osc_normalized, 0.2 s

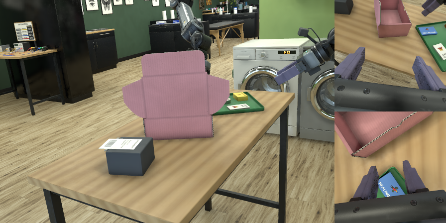R 362 -291 120, 43 3 -90, 8 -100 0, 49. L 441 77 208, 19 -82 -54, -98 -20 -5, 94. Base. Camera 1542 353 460, -79 -53 -30, -53 84 -9

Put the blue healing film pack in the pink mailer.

[0.003, -0.001, 0.002, 0.000, 0.000, 0.000, -0.03, 0.000, 0.000, 0.000, 0.000, 0.000, 0.000, -1.00, 0.000, 0.000, 0.000]
